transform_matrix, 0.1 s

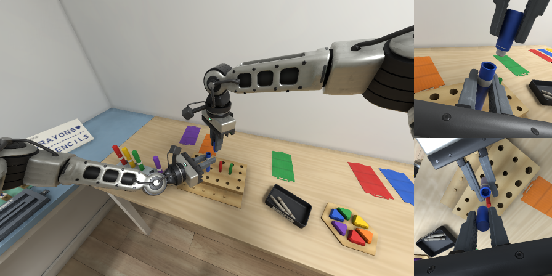R 465 4 201, 0 0 -100, 84 55 0, 18. L 466 23 128, 66 -73 -16, -74 -67 0, 17. Base. Head 5 40. Camera 125 7 515, 76 6 -64, 8 -100 0
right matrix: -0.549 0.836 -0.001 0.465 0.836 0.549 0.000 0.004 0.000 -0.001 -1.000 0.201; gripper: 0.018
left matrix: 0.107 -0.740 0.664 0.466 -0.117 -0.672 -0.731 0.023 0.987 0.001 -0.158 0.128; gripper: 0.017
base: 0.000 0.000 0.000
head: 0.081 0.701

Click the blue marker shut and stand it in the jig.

right matrix: -0.549 0.836 0.000 0.460 0.836 0.549 0.002 0.027 0.002 0.001 -1.000 0.206; gripper: 0.000
left matrix: 0.106 -0.741 0.663 0.466 -0.117 -0.672 -0.731 0.023 0.987 0.000 -0.158 0.128; gripper: 0.000
